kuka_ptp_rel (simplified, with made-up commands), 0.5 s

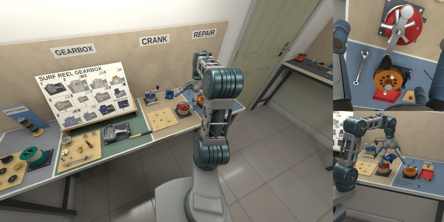R joints 15 -11 15 92 8 69 0, 619 -97 141, 6 -6 -100, 98 -21 7, 160, tips 0 -93 158, 121 0 141, 0 92 158, -122 0 140. Torso joints 544. Camera 20 154 667, 68 -8 -72, -11 -99 0

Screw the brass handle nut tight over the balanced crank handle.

PTP_REL {A1 -1.34, A2 -2.00, A3 -1.92, A4 0.64, A5 -0.07, A6 2.15, A7 -4.64}
GRIP(129.6)
SET_thumb({thumb_x 0.0, thumb_y 23.0, thumb_z 0.1})
SET_middle({middle_x 0.0, middle_y -20.0, middle_z -0.3})
